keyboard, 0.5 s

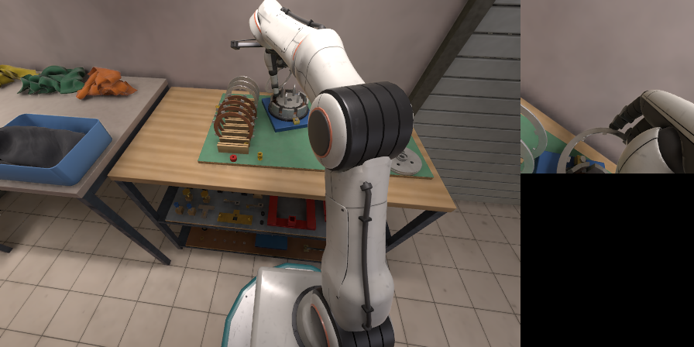R 72 398 793, 17 97 18, 18 -21 96, 91, tips 21 -9 177, 22 141 178, 9 64 89, -14 61 79, -31 59 72. Base. Head 5 52. Camera 1313, 0 78 62, 100 0 0

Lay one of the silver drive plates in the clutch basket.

> d21 r8 s15 k3 q6 j16 x15
